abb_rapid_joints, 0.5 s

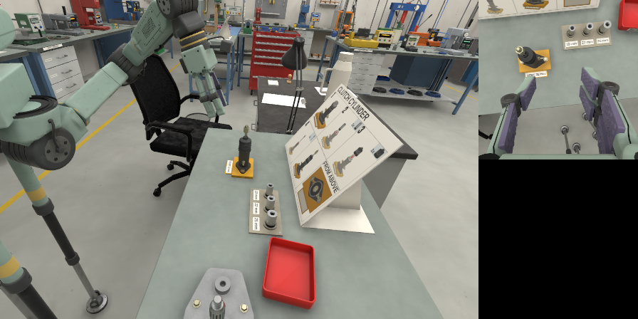R joints -52 109 50 107 71 100 -34, 665 -82 249, 33 -21 -92, -52 -85 1, 60. Torso joints 589. Camera 479 -664 485, 34 76 -55, 93 -36 6
MoveAbsJ [-52.3,108.6,50.5,106.9,70.7,99.9,-34.2], vmax, fine, tool0;
g_MoveTo 59.9;
Set_torso [588.8];

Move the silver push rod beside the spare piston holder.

MoveAbsJ [-46.0,108.9,61.2,90.7,77.9,98.7,-25.4], vmax, fine, tool0;
